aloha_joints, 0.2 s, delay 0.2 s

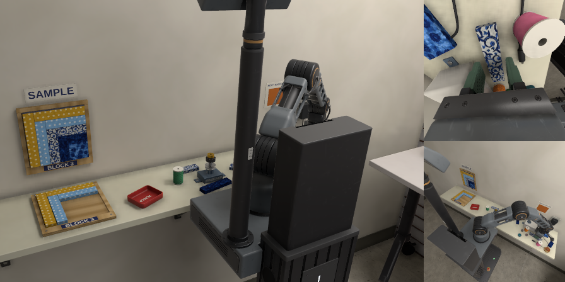R joints 58 46 83 0 50 -140, 340 -454 923, 0 0 -100, -99 15 0, 41. Torso joints 545. Base. Camera -866 728 1697, 78 -45 -42, -48 -87 4
[1.017, 0.812, 1.453, -0.002, 0.880, -2.435, 0.44, 0.545, 0.000, 0.000, 0.000]

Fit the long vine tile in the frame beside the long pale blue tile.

[1.016, 0.816, 1.454, -0.002, 0.873, -2.432, 0.44, 0.545, 0.000, 0.000, 0.000]
